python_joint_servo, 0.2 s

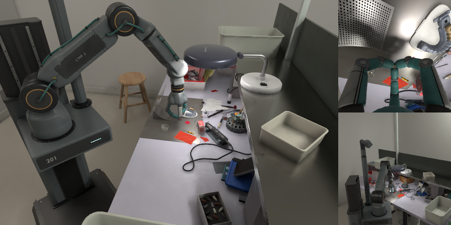R joints -74 50 93 -20 44 35, 230 519 26, 9 -2 -100, 83 56 6, 5, tips 0 -11 132, 9 5 132, -10 5 132. Torso joints 493. Camera 903 -73 664, -65 52 -56, 62 78 0
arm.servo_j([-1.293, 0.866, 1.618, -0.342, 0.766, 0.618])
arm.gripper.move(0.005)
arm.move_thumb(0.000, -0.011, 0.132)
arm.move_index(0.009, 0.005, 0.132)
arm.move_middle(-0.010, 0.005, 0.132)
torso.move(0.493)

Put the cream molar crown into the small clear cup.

arm.servo_j([-1.170, 0.772, 1.784, 0.013, 0.575, 0.247])
arm.gripper.move(0.000)
arm.move_thumb(0.000, -0.008, 0.131)
arm.move_index(0.005, 0.003, 0.130)
arm.move_middle(-0.006, 0.004, 0.130)
